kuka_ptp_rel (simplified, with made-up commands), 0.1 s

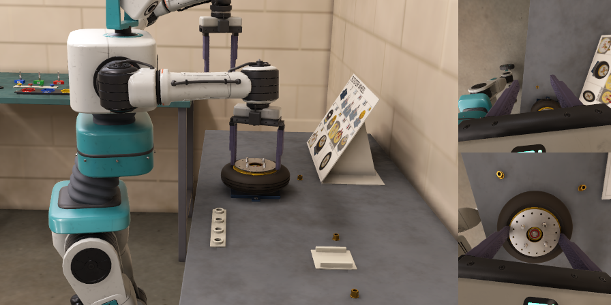R joints 92 9 -96 88 92 -84 16, 436 22 934, 0 0 -100, 89 -45 0, 119. L joints 135 64 -109 105 -66 106 -45, 390 336 1151, 0 0 -100, 100 6 0, 76. Torso joints 389. Base. Camera -3 -1583 1486, 21 93 -30, 98 -21 2

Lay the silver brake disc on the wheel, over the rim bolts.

R: PTP_REL {A1 0.02, A2 0.02, A3 0.01, A4 0.06, A5 0.00, A6 0.00, A7 0.04}
R: GRIP(128.0)
